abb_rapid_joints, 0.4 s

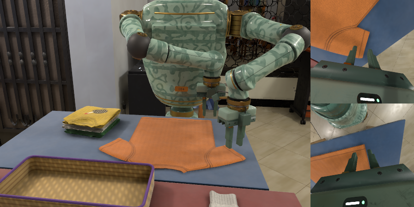R joints 88 -12 -107 97 -131 92 -94, 286 124 46, 0 1 -100, 1 100 1, 32. L joints 92 33 -106 85 -118 83 -118, 533 190 40, 0 0 -100, -53 85 1, 32. Torso joints 292. Base. Camera 1334 49 437, -94 -13 -32, -14 99 0
T_ROB_R: MoveAbsJ [87.6,-12.4,-106.7,97.1,-130.7,92.2,-94.1], vmax, fine, tool0;
T_ROB_R: g_MoveTo 31.7;
T_ROB_L: MoveAbsJ [92.4,33.2,-106.2,85.3,-118.3,83.1,-118.4], vmax, fine, tool0;
T_ROB_L: g_MoveTo 32.0;
Set_torso [292.0];
Set_base [0.0,0.0,0.0];

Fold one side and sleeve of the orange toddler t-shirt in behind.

T_ROB_R: MoveAbsJ [87.1,-12.4,-107.2,96.6,-131.0,91.5,-94.1], vmax, fine, tool0;
T_ROB_L: MoveAbsJ [91.7,32.9,-106.2,84.6,-118.4,82.5,-118.4], vmax, fine, tool0;
